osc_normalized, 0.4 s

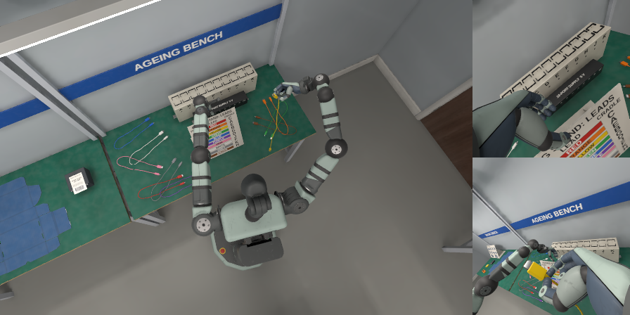R 516 -221 1425, -44 84 -31, 87 32 -37, 0, tips 14 29 91, 16 43 92, 5 38 53, -8 37 47. L 688 58 1092, -31 -33 -89, -90 -19 39, 42, tips 13 -12 105, 17 -67 105, 3 -66 105, -10 -67 102. Base. Camera -40 123 2523, 28 -9 -95, -24 -97 2

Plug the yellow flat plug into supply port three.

[0.000, 0.000, 0.000, 0.000, 0.000, 0.000, 1.00, 0.000, 0.000, 0.000, 0.000, 0.000, 0.000, 0.000, 0.000, 0.000, 0.000, 0.000, 0.000, 0.000, 0.000, 0.000, 0.000, 0.000, 0.000, -0.04, 0.000, 0.000, 0.000, 0.000, 0.000, 0.000, 0.000, 0.000, 0.000, 0.000, 0.000, 0.000, 0.000, 0.000, 0.000]
